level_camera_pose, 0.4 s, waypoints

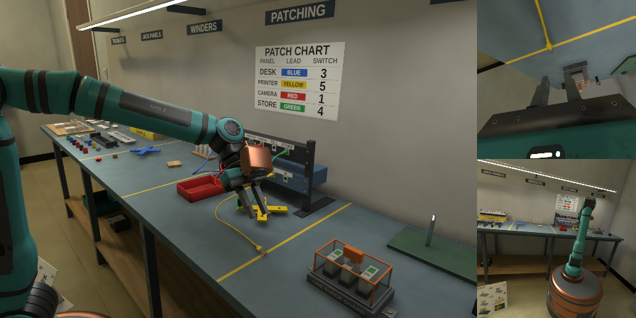R 48 358 665, 37 74 -56, 83 0 55, 29. Base. Camera 1284, 0 31 95, 100 0 0
R512590416537574444583500555029 B500500500

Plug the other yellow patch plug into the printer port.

R512597415541572445584492553021
